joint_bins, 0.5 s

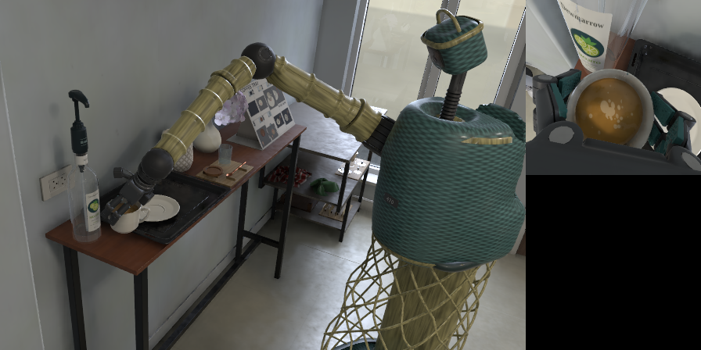R joints 122 23 31 80 92 58 100, 968 -335 1104, 37 -44 -82, -76 -65 0, 99. Torso joints 747. Base. Camera 1236 905 1878, -47 -76 -45, -87 48 10

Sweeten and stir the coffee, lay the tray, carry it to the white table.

151 165 118 175 93 88 87 203 128 128 128 128
